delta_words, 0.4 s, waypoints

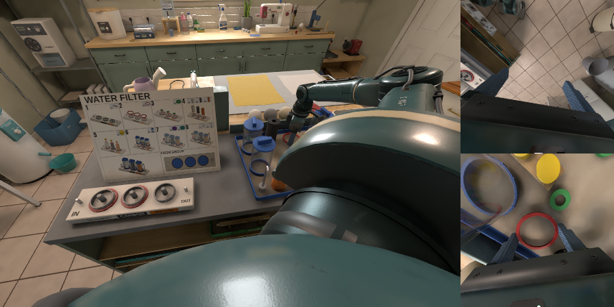R 278 498 588, 0 100 0, -43 0 -91, 80. L -509 196 -164, 0 100 0, -71 0 -71, 110. Base. Head -45 46. Camera 1403, 0 72 70, 100 0 0

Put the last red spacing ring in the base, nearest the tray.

R left 11 up 128 near 8 tipaway 0 close 5 L right 0 B500500500 E500500
